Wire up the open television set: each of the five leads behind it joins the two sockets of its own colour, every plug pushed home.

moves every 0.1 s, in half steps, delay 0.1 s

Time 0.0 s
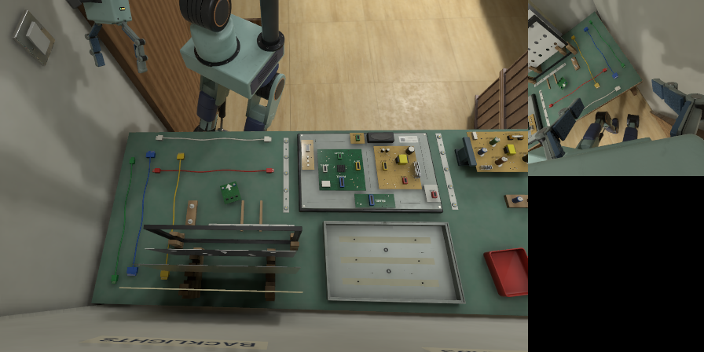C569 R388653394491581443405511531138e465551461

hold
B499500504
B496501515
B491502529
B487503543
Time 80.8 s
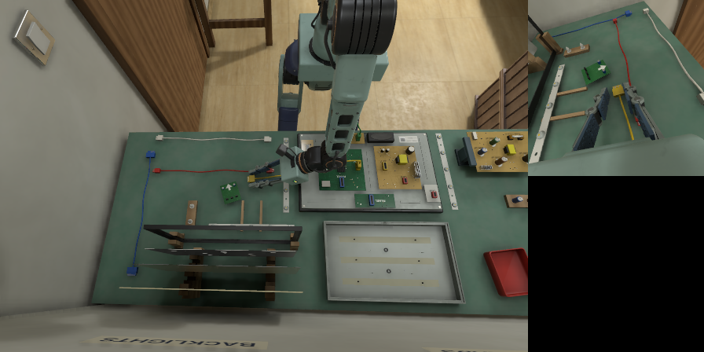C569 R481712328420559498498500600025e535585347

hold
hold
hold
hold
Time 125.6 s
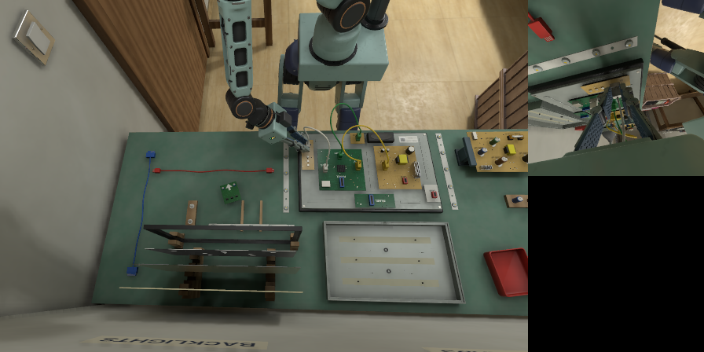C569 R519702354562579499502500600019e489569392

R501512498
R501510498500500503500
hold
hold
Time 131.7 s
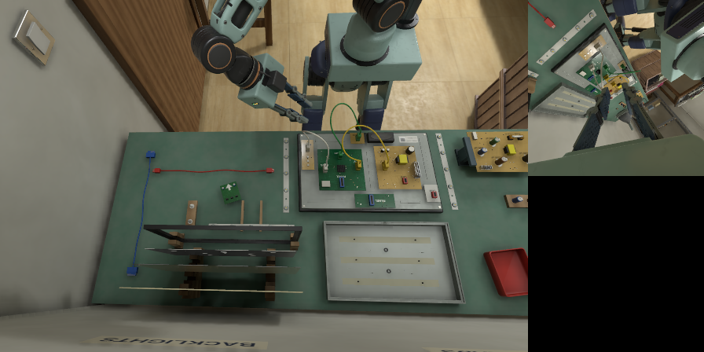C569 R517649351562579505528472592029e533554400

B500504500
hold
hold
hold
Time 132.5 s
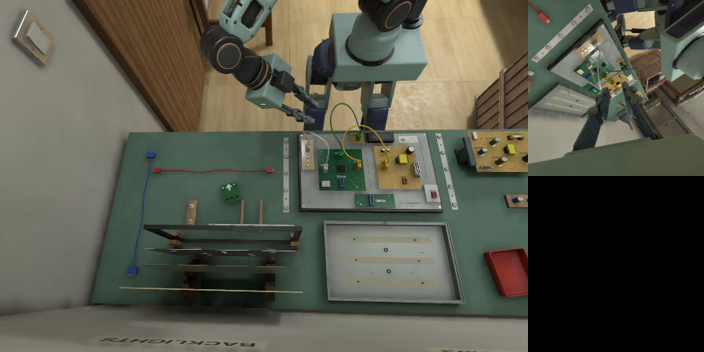C569 R518648351561579505530471591029e534554400

R490484497519524505500
R490482497522528508500
R490482494522530508500
R488484493522530508500
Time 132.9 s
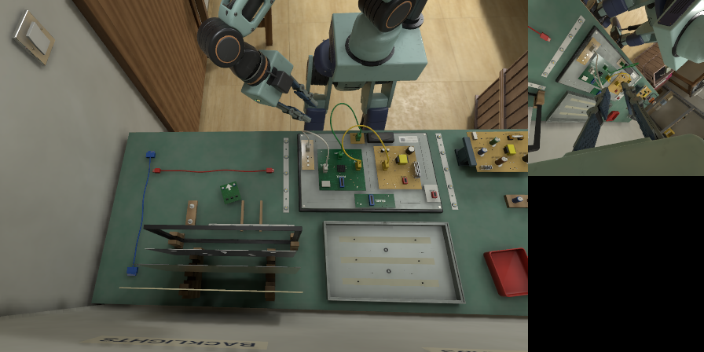C569 R516645350558581505549461578029e537553399

R485488493520530507500
R485490493520530507500
R484490494522532505500
R484494494520532504500
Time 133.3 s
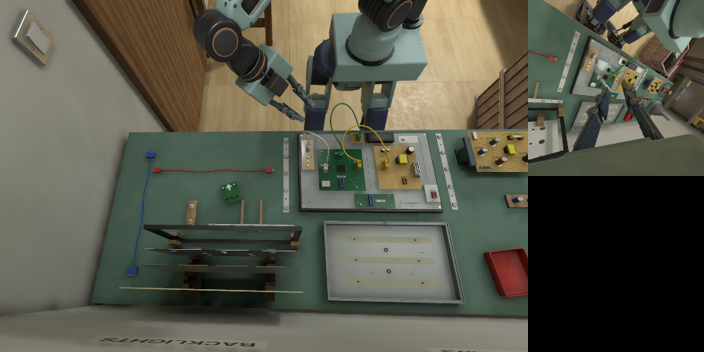C569 R513642348555584505567453557029e538553398

R484496491520530504500
R484498491521530502500
R484502491521532502500
R482506493520532501500
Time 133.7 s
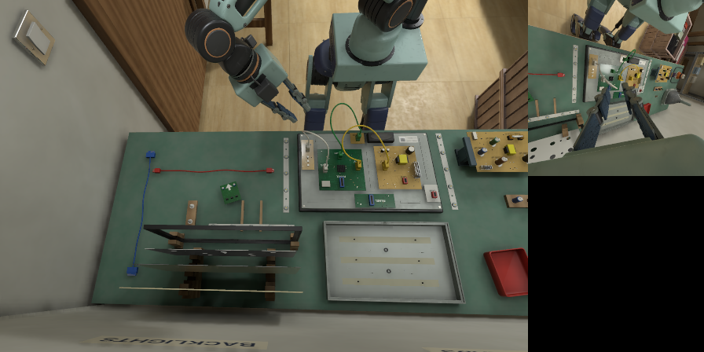C569 R509642347554584505579448532029e536554396

R484506491520530501500
R482510490520530501500
R482512490518530500500
R481514492520532498500
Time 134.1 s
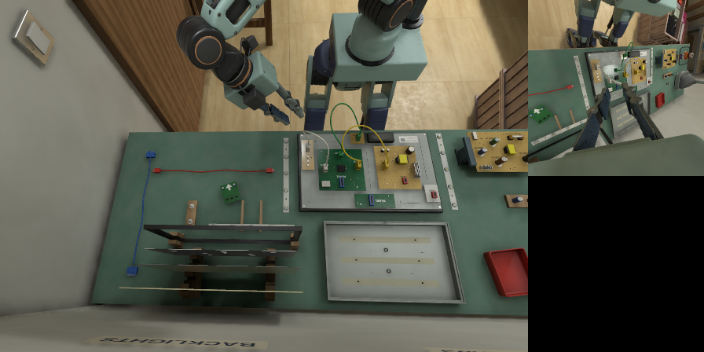C569 R506644345554584505584445505029e533557392

R481516492523532498500
R482520490523532498500
R482524490521530497500
R482526493521530497500
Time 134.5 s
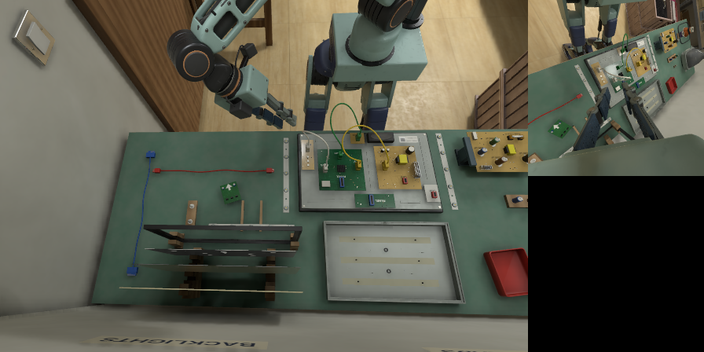C569 R502648343557582505580445476029e529561388

R482528493521530497500
R484530491522530495500
R484534491522530495500
R484538491522530495500
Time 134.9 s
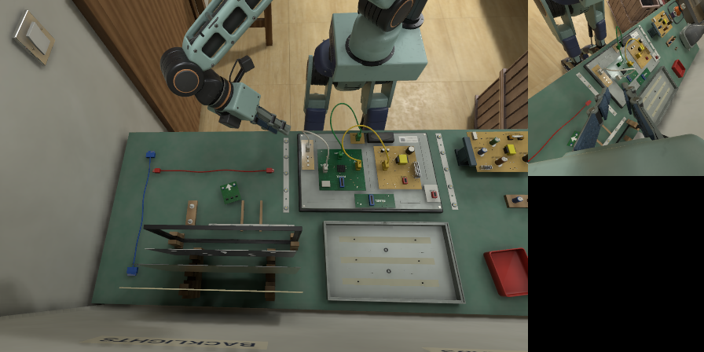C569 R498654341561579505570449450029e523567383

R485538493521530494500
R485540493522530492500
R485546493524530494500
R485548493524528494500
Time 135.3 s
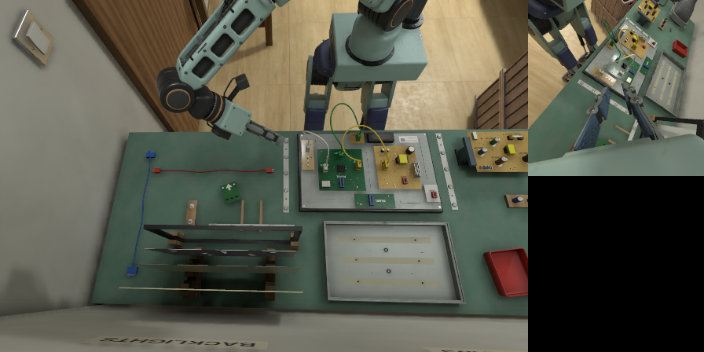C569 R495663339566575504554457428029e518575378

R487550494525528492500
R488552495525528492500
R490554494523528491500
R490554494522526492500
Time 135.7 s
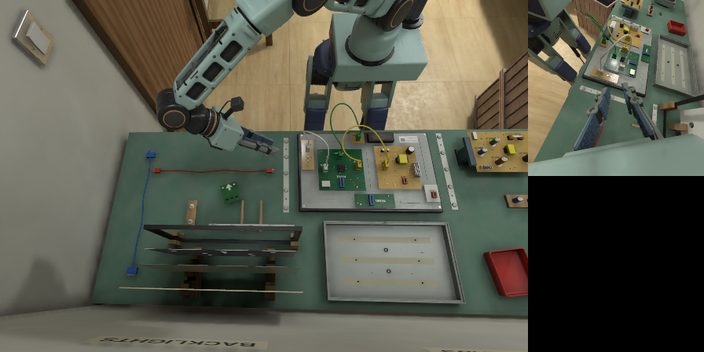C569 R492674338571570503535469412029e511586374

R488560495525526492500
R490562497525528492500
R491564495525528492500
R493566496525526492500
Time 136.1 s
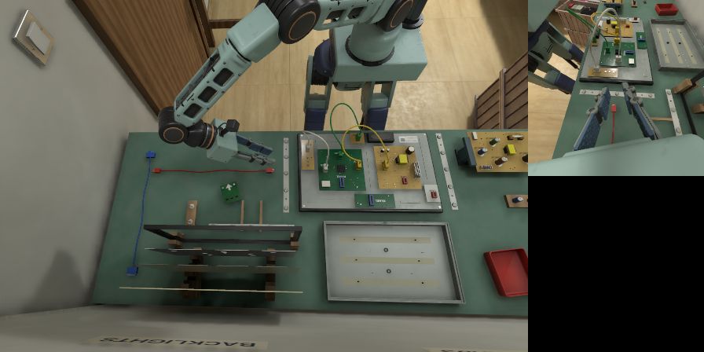C569 R490688337576565501514485402029e505599371

R494566498522522492500
R494564498519520495500
R497548497513514497500
R498530499506506500500
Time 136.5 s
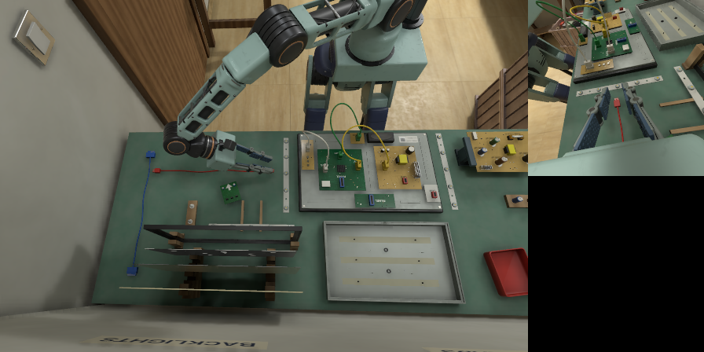C569 R489701337579562500500499400029e502612369

R500516500503502500500
R500508500
hold
hold
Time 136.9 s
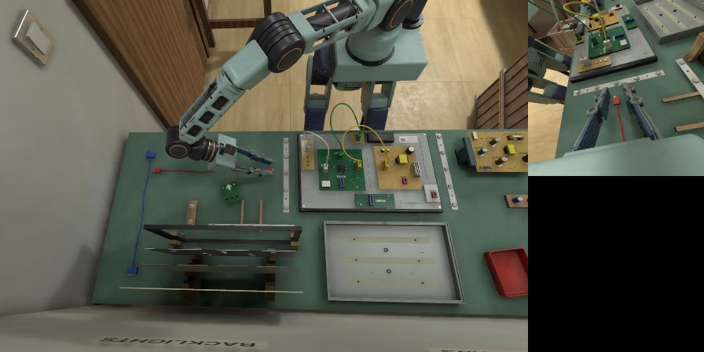C569 R489703336579562500499500400029e501614369

R500500500
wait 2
R498518506499500502496
R498536512499502504500
R500540513
R499534507
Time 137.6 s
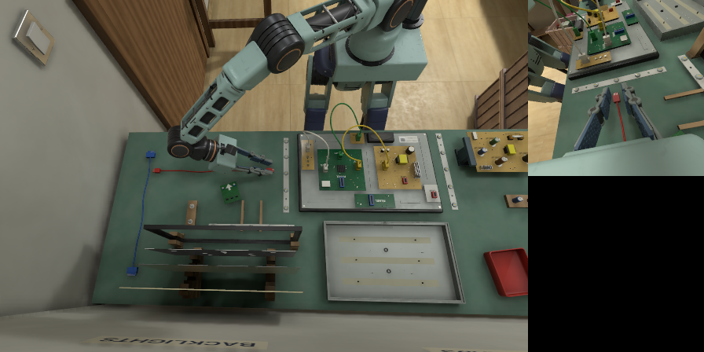C569 R489708338578563499498500400025e501615370

R500526503
R500516500
R500508500
hold
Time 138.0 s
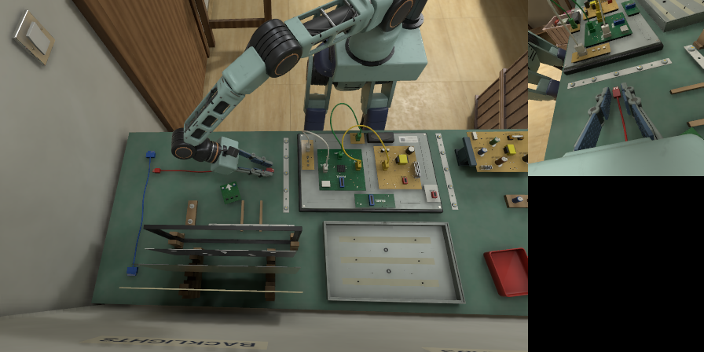C569 R489713339578563499498500400025e500618370

hold
R500500500502500501483
hold
hold
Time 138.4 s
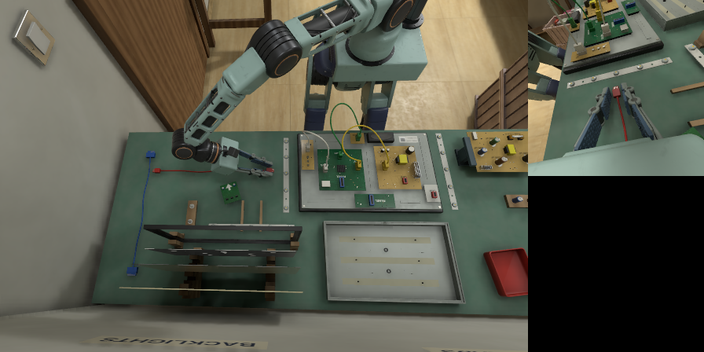C569 R489713339577563499498500400017e500618369

hold
hold
hold
hold
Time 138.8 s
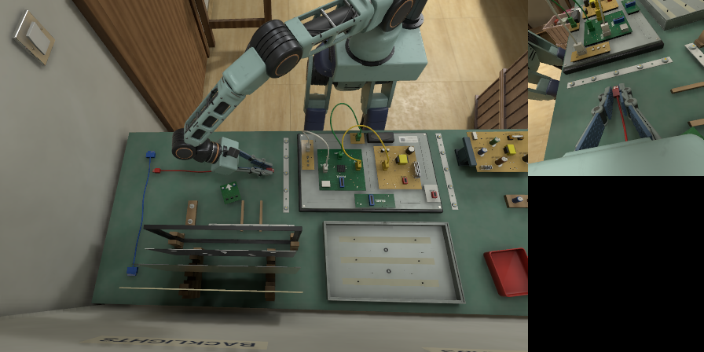C569 R489713339577564499498500400015e500618369

hold
R497478500499500502500
R492454501499500507500
R479430500499498517500
R469416500499496526500
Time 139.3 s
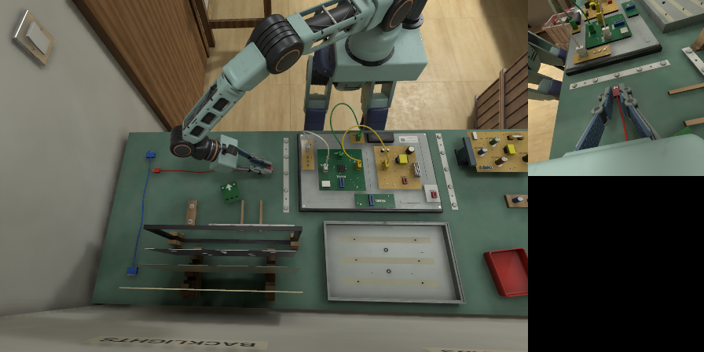C569 R487706339575566499498500400015e503608370

R459406499500496531500
R456400500499496536500
R453400500498496537500
R453400500498496537500
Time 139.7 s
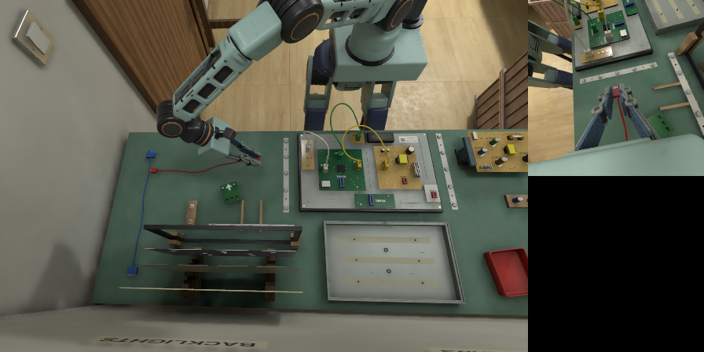C569 R478685339556583499501498400015e513587372

R452402501499496538500
R453402500499496538500
R453402500499496538500
R450402500499496538500
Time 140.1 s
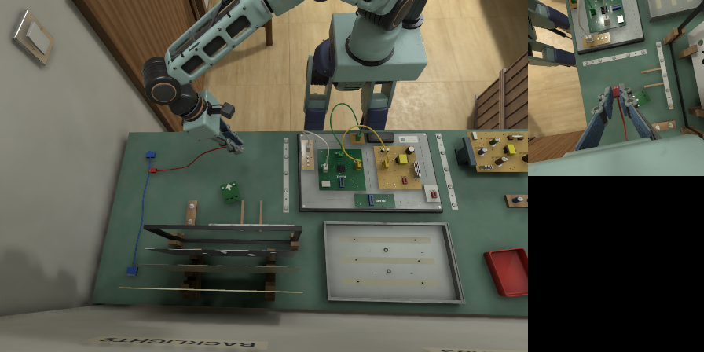C569 R468663339530595499505497400015e525571376

R453404500499496538500
R454406498499496538500
R453404500499496538500
R453404500498496540500
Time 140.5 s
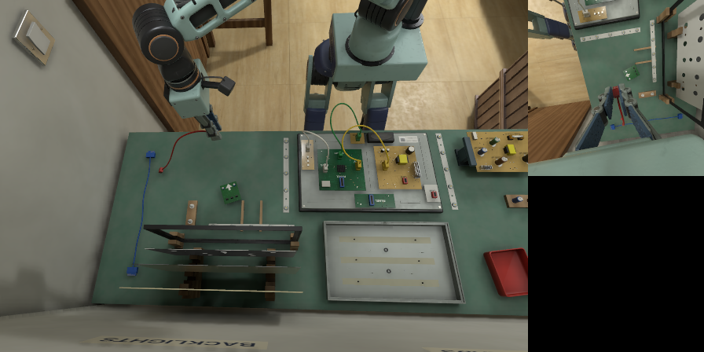C569 R458642339502600498508498400015e535562380

R450404500498496540500
R453406500499496538500
R463412498499496536500
R480416493497494531500
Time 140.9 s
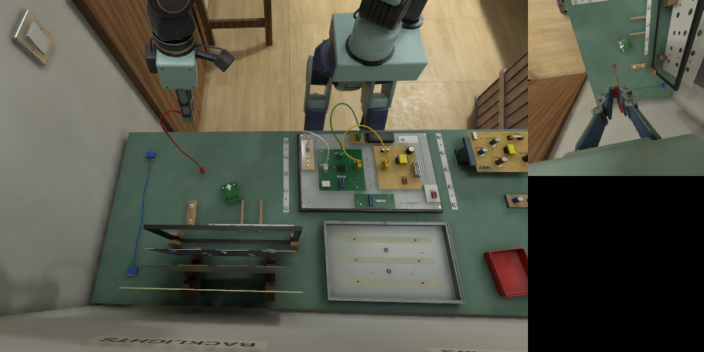C569 R448621339474596496512499401015e544555385

R513422488499494523500
R546432479500494513500
R576444472500494506500
R591450469503494500500
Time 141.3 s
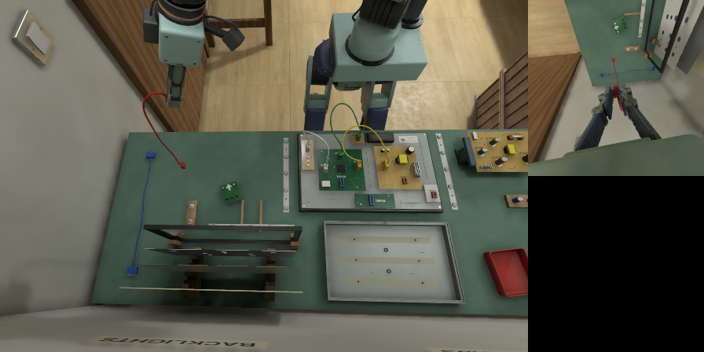C569 R453605335460591493516500401015e554550391

R600454469503494497500
R600460469501494496500
R604462467501492496500
R604466467503492497500
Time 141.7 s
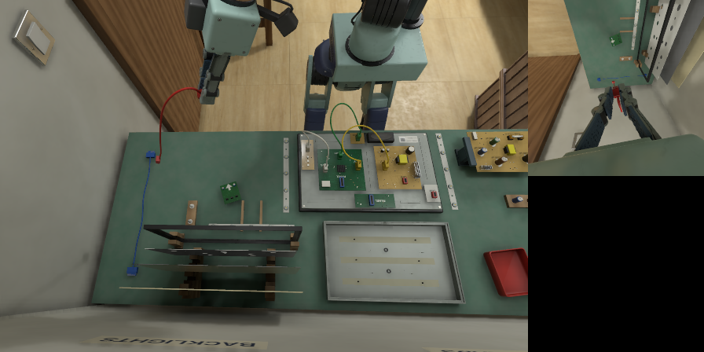C569 R474596329461592492521500402015e562546397

R602470466503494497500
R604474467501494496500
R602476468501492496500
R606480467501492498500
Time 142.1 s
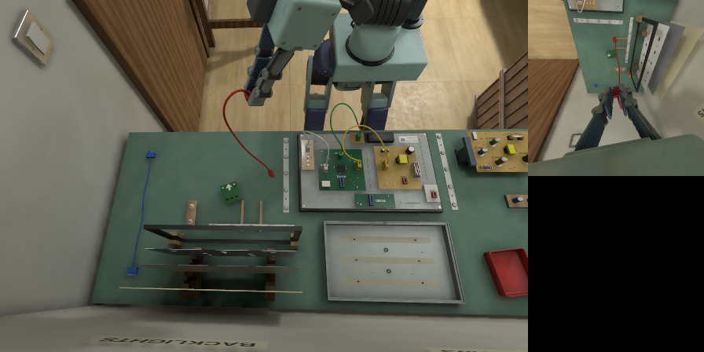C569 R496589321463592491526501403015e567545401

R608484465501492498500
R608486465503494497500
R604490467501494496500
R608496465501492496500
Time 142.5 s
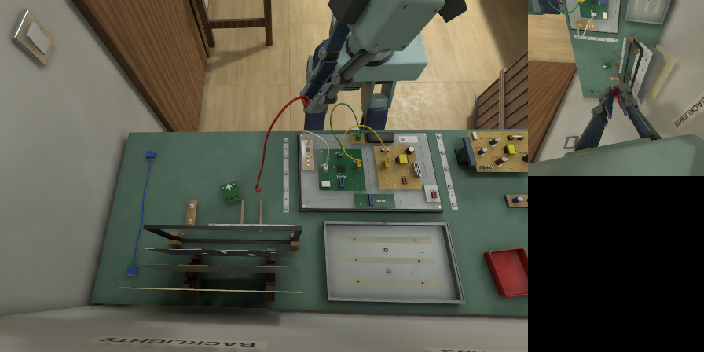C569 R519586314464593490531502405015e571545401

R609498464501492496500
R606500464503492497500
R605506463503492497500
R605508463500492497500
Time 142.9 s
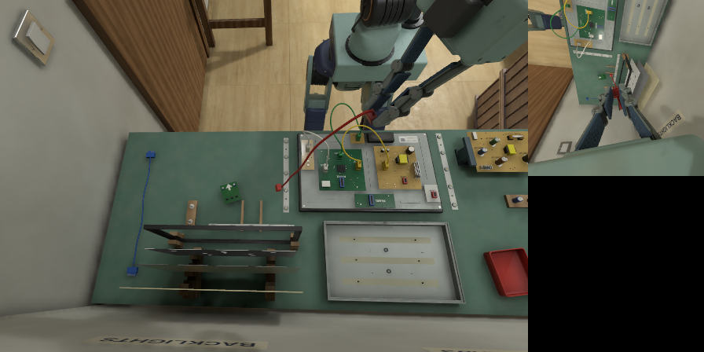C569 R543585306467594489537502407015e575546397

R604512460500490497500
R597514462501490496500
R559510476
R519504493
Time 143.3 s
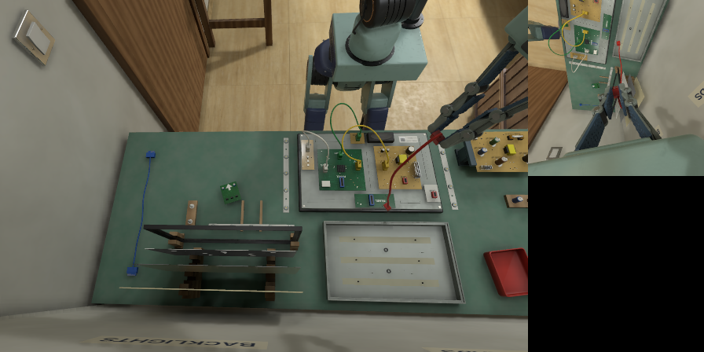C569 R564588298469594487543502410015e579548390

hold
hold
hold
hold
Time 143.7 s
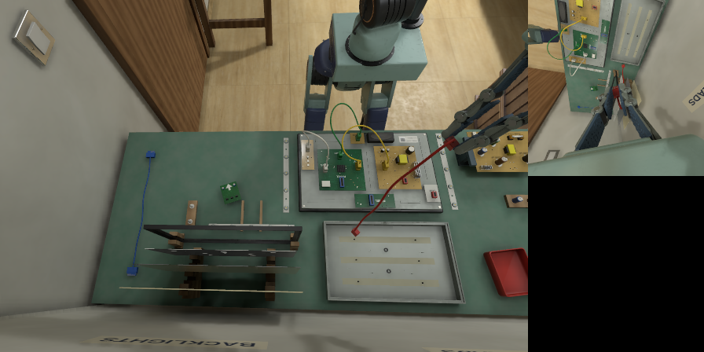C569 R565588298470595487543501410015e579548391

hold
hold
hold
hold
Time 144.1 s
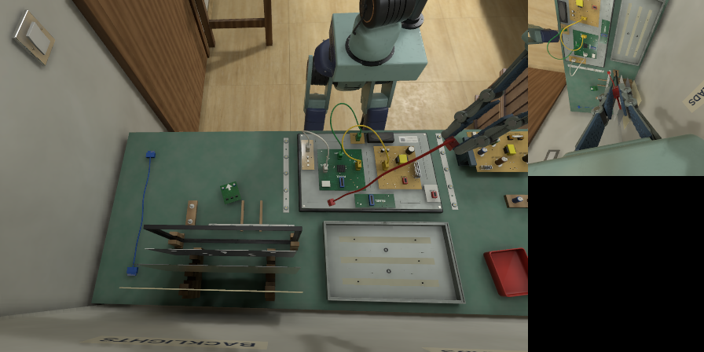C569 R565588298470595487543501410015e579548391

R540510481500496500500
R582522462501492498500
R601534449501488498500
R593540445503488497500
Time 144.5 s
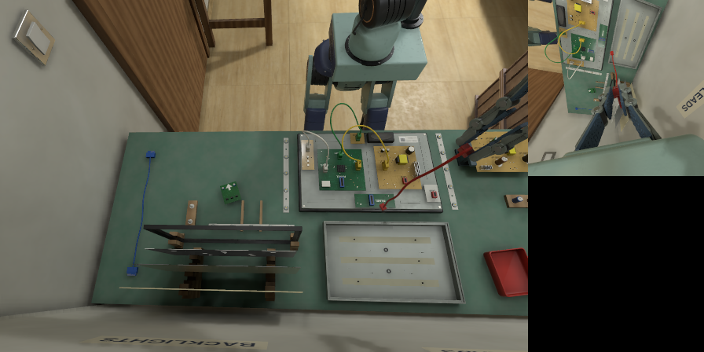C569 R576591293471595487546502411015e584552383

R577546442501486496500
R567554433500484494500
R542562428501484493500
R511566428502484494500
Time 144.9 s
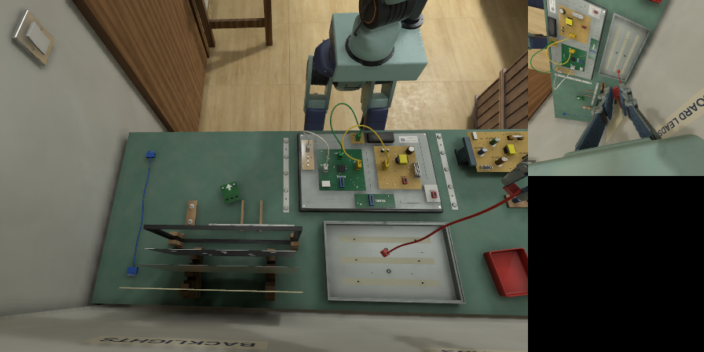C569 R592602279475596485555502417015e589560370

R471564429501484496500
R445556435500484494500
R424548447500486494500
R417544459498490496500
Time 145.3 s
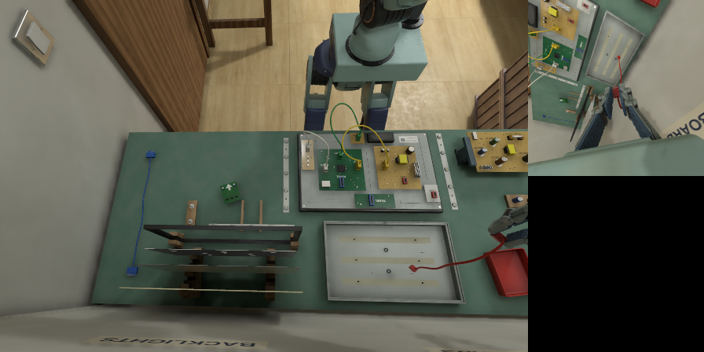C569 R585615265480597485565501424015e584568359

R440548478498494499500
R469556500500496500500
R500560528497498503500
R520556556496500505500
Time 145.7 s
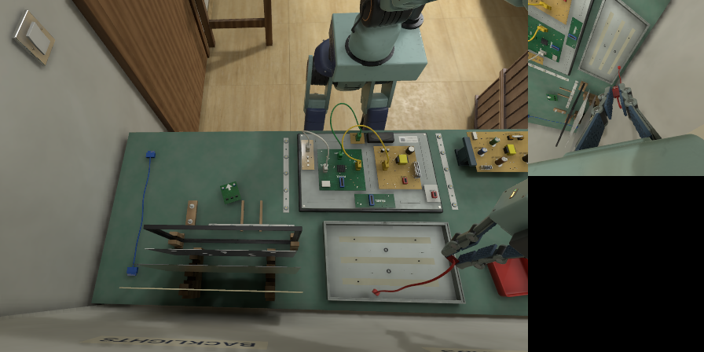C569 R574627261482597484568500427015e581565362

R527542583494500508500
R524534596492500509500
R523534600492500509500
R525540597492500509500
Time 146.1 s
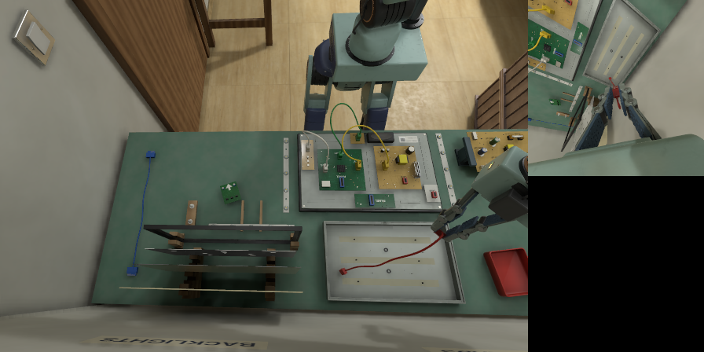C569 R580636279477595477569499427015e583552382

R530548588494504510500
R537552581495510512500
R540556573495518512500
R537560568494528510500
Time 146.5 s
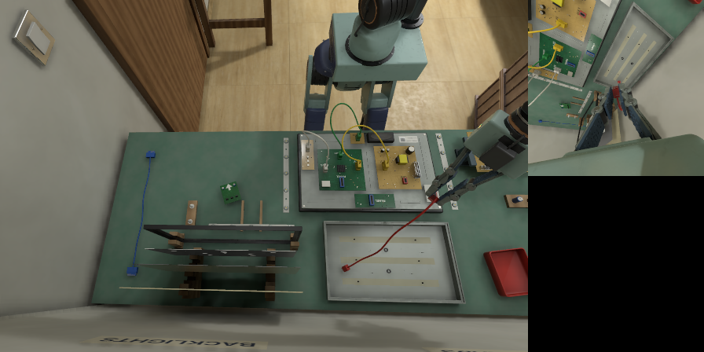C569 R587646297469591473565500424015e586548393

R534562562495534509500
R530566557497538510500
R530570551495538512500
R529572546495538512500
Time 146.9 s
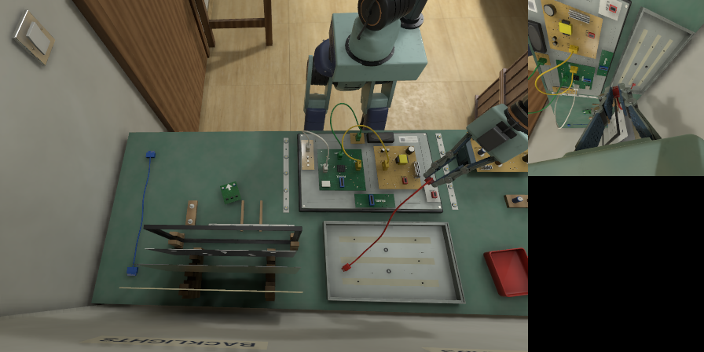C569 R594660310455587478544500410015e595551389

R526576543497538510500
R523578538498536512500
R521580534498536512500
R521582528498534512500
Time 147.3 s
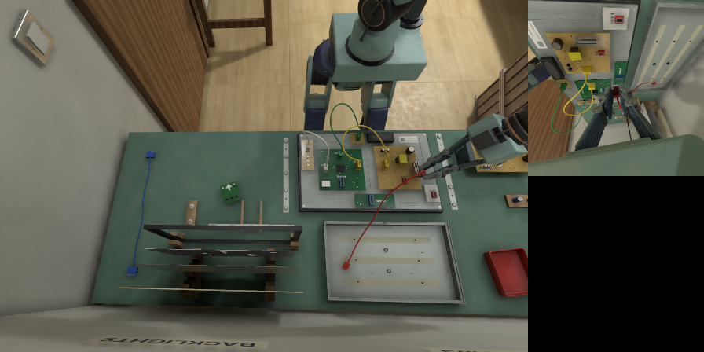C569 R600677319443582490518501402015e609561380

R515578520498530509500
R510570513499522504500
R504550508500510503500
R502530504500504500500
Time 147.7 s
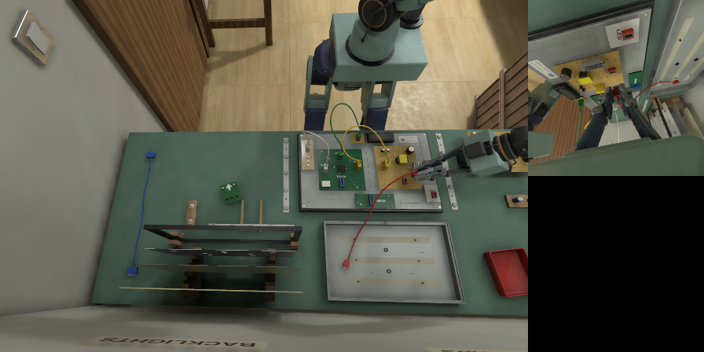C569 R603693323437578501498500400015e619573372

R502514501
R500506500
R500504500
hold
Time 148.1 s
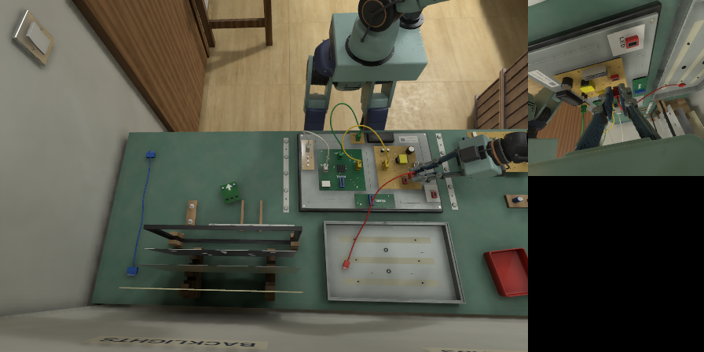C569 R603696323438578501498500400015e620574371

hold
hold
hold
R498508499494500500500
R498514499489500501500
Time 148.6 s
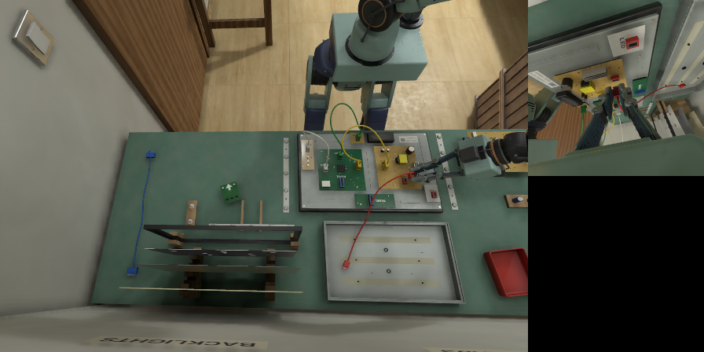C569 R603697323438578500498498400015e620574371

R500518500486500501500
R500518500487500500500
R500516500492500501500
R500512500
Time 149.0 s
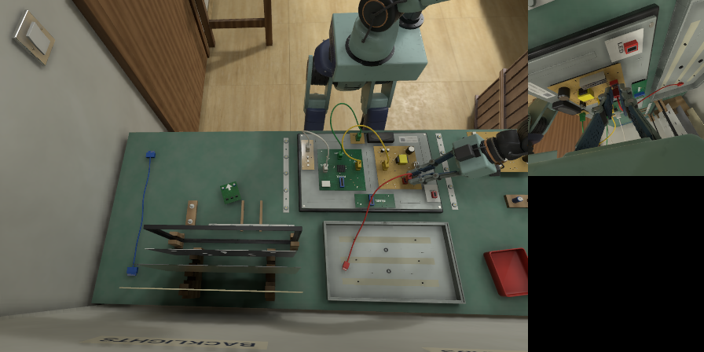C569 R603700322437578494498490401015e624575373

R496506499
R493504499
R495504503501500498500
R498504506506500500500
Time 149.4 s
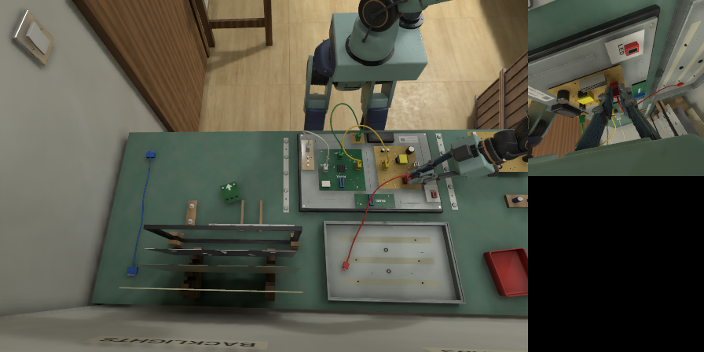C569 R603701323437578493498490401015e624575373

R499508502510500501500
R497512497516500500500
R495512496
hold
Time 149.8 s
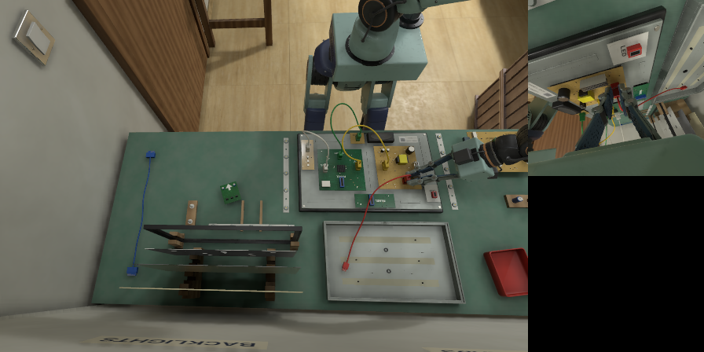C569 R603702322437578500498498400015e623578370

hold
hold
R496512499
R494516500
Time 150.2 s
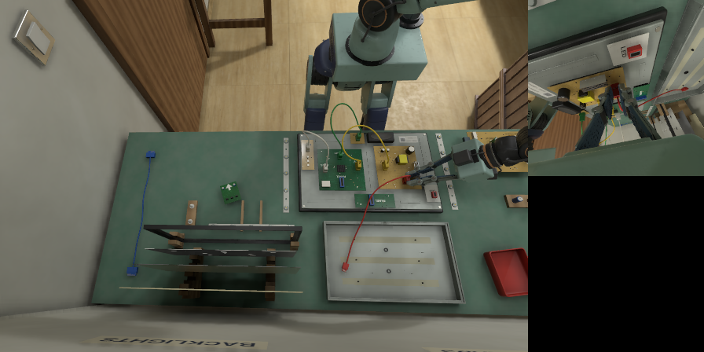C569 R603702322437578499498497400015e623578370

R494520500
R493522499
hold
hold
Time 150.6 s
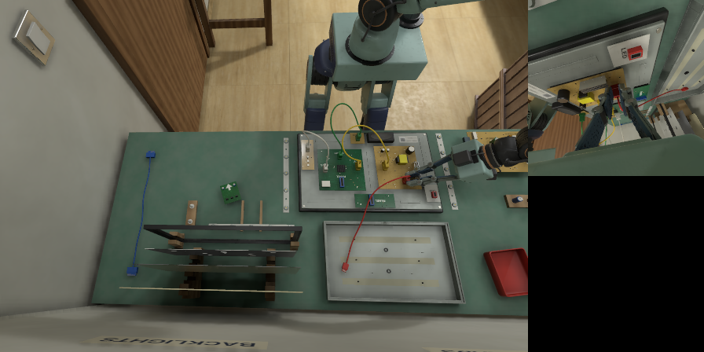C569 R603703322436577499498497400015e624579369

R496510499
R497500500
R500496500
R498494499501500498500
